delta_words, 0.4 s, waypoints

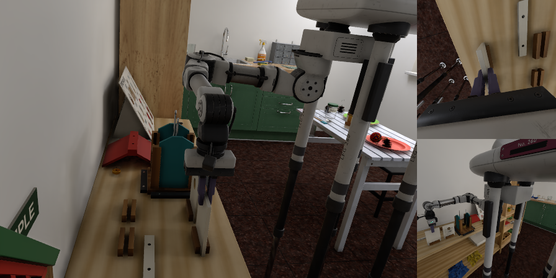R 37 400 659, 1 100 -1, -98 0 -18, 8. Base. Camera 528, 4 35 94, 99 -11 0

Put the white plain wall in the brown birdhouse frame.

R up 20 tipaway 0 close 8 B500500500
